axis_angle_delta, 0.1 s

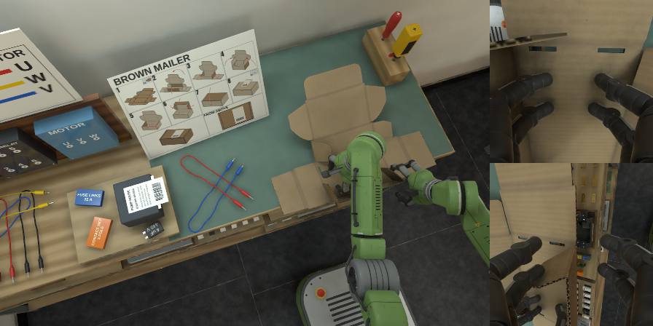R 429 -108 45, 43 -1 -90, -90 0 -43, 62, tips 18 -39 147, 18 39 147, -18 39 147, -18 -40 147. L 503 53 16, 1 0 -100, 100 1 1, 43, tips 19 31 145, 18 -28 144, -18 -28 144, -18 28 145. Base. Camera 303 429 1092, 29 -9 -95, -30 -95 0

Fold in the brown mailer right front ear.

right position: -1.8 1.9 -0.5; rotation: 0.52 0.64 0.57 0.3; gripper: 6.2; thumb: 0.0 0.0 0.0; index: 0.0 0.0 0.1; middle: 0.0 0.0 0.0; ring: 0.0 0.0 0.0
left position: -0.3 0.2 -1.3; rotation: 0.17 0.97 -0.15 0.6; gripper: 5.3; thumb: 0.0 0.2 0.1; index: 0.0 -0.7 0.3; middle: 0.0 -0.7 0.2; ring: 0.0 0.7 0.2
